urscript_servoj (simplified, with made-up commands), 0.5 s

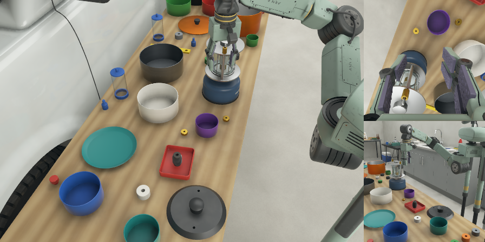R joints 60 113 -64 103 -61 108 -97, 647 -21 266, 1 -1 -100, 51 86 0, 60. Torso joints 615. Base. Camera 108 636 847, 52 -47 -71, -68 -74 -1
servoj([1.0516, 1.9673, -1.1239, 1.7932, -1.0713, 1.8826, -1.6962])
rq_move(127)
set_torso([0.615])
set_base([0.000, 0.000, 0.0000])

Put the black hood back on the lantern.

servoj([0.9740, 1.9860, -1.1545, 2.0737, -1.0057, 1.7020, -1.3802])
set_base([0.000, 0.000, 0.0002])
